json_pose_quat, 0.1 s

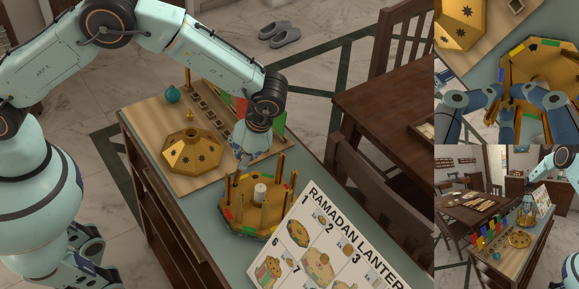R 461 -275 158, -8 22 -97, 33 -92 -23, 11, tips 0 -12 146, 11 7 146, -13 7 146. Base. Camera 29 -915 1052, 33 59 -74, 87 -50 -1
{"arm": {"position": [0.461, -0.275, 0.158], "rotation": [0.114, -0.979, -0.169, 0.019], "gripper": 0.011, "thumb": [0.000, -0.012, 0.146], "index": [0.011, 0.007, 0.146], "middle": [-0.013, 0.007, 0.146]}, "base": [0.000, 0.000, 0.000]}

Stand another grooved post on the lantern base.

{"arm": {"position": [0.462, -0.274, 0.155], "rotation": [0.116, -0.975, -0.190, 0.027], "gripper": 0.000, "thumb": [0.000, -0.007, 0.144], "index": [0.001, 0.004, 0.141], "middle": [-0.003, 0.003, 0.141]}}
